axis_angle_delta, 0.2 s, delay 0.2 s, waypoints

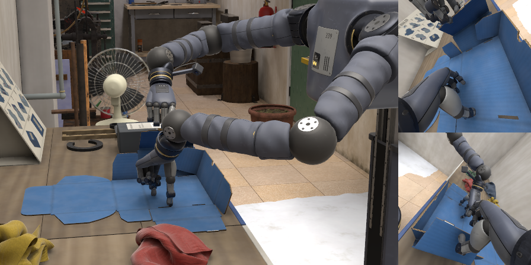R 502 -88 947, 3 15 -99, 14 98 15, 30, tips 16 16 107, 16 78 107, 6 43 74, -10 41 66, -22 39 59. L 550 56 837, 1 -1 -100, -34 94 -1, 44, tips 14 -4 124, 16 -83 125, 6 -43 73, -9 -41 64, -21 -40 58. Base. Camera 817 1547 1372, -23 -94 -24, -97 24 0

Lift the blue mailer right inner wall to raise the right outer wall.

right position: 0.0 -6.0 -0.6; rotation: 1.00 -0.04 0.00 2.6; gripper: 2.9; thumb: 0.1 0.0 -0.1; index: 0.0 0.0 0.0; middle: 0.0 0.0 0.0; ring: 0.0 0.0 0.0; little: 0.0 0.0 0.0
left position: -0.1 0.3 -1.9; rotation: 0.77 0.63 0.11 1.4; gripper: 4.8; thumb: 0.1 0.1 0.0; index: -0.1 -0.8 0.0; middle: 0.0 0.0 -0.1; ring: 0.0 0.0 0.0; little: 0.0 0.0 0.0
base: 0.0 0.0 0.0
